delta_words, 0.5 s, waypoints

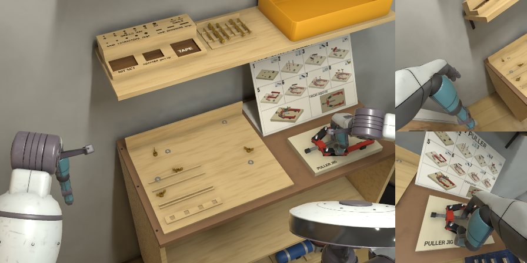R 445 1129 1018, -2 100 2, 3 -2 100, 12, tips 24 35 134, 26 81 135, 9 54 92. L -358 878 694, 0 100 0, 40 0 -92, 119, tips 22 14 152, 30 -130 154, 6 -130 154. Base. Camera 1195, -1 72 69, 100 2 0

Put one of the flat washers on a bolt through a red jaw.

R up 11 near 1 tipaway 0 open 1t500500500i500500500m500500500 L right 0 B500500500
